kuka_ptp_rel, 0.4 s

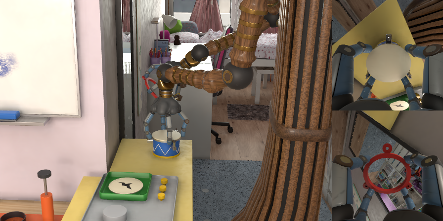R joints -61 -47 33 114 -18 -38 70, 510 -346 227, 75 -7 -66, 63 -21 75, 129, tips 0 -76 179, 74 0 179, 0 72 179, -73 0 179. L joints -43 5 -2 80 0 -85 62, 430 -88 89, 0 0 -100, -96 -29 0, 127, tips 0 77 179, 72 3 179, 0 -70 179, -74 3 179. Torso joints 671. Camera 209 1738 829, 11 -94 -32, -99 -12 0

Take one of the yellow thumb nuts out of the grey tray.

R: PTP_REL {A1 -0.88, A2 0.07, A3 0.05, A4 0.65, A5 1.70, A6 -1.78, A7 -0.80}
R: GRIP(113.9)
R: SET_thumb({thumb_x 0.0, thumb_y -1.3, thumb_z 0.8})
R: SET_index({index_x 2.0, index_y 0.0, index_z 1.0})
R: SET_middle({middle_x -0.9, middle_y 1.0, middle_z 1.0})
R: SET_ring({ring_x -2.4, ring_y 0.1, ring_z 1.4})
L: PTP_REL {A1 0.89, A2 -2.00, A3 0.23, A4 8.67, A5 -0.20, A6 -6.75, A7 -0.45}
L: GRIP(123.2)
L: SET_thumb({thumb_x 0.0, thumb_y -6.3, thumb_z 0.1})
L: SET_index({index_x -5.2, index_y -2.7, index_z 0.1})
L: SET_middle({middle_x 0.0, middle_y 5.3, middle_z 0.1})
L: SET_ring({ring_x 5.3, ring_y -3.2, ring_z 0.1})
